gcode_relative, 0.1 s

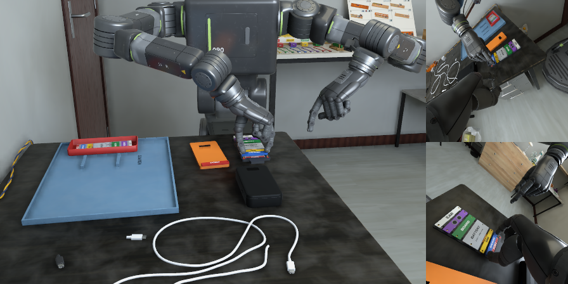R 501 68 775, 0 0 -100, -17 98 0, 29, tips 15 17 125, 15 77 125, 6 45 63, -10 43 56, -22 42 51. L 463 265 823, -3 11 -99, -29 95 11, 0, tips 33 -77 94, 28 -109 121, 6 -41 64, -10 -37 59, -22 -37 55. Base. Camera 1502 32 1161, -94 -6 -35, -6 100 -1

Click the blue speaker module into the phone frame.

T1 G91 G1 X0.0 Y-1.0 Z-2.1 A0.0 B0.0 C0.0 S13.6
